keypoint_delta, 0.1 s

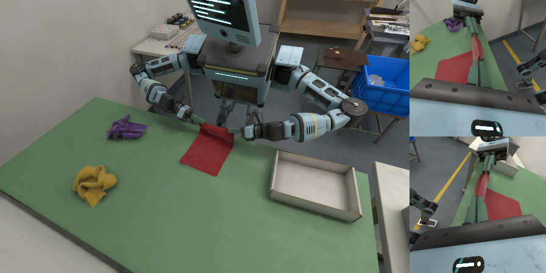R -47 666 719, 86 36 -36, -14 -51 -85, 2. L 92 666 647, -84 36 40, 54 50 68, 2. Base. Camera 751, -4 73 68, 100 5 0

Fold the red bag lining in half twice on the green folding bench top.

R478485468513465500500478489 L486485463487465501495482500 B500500500
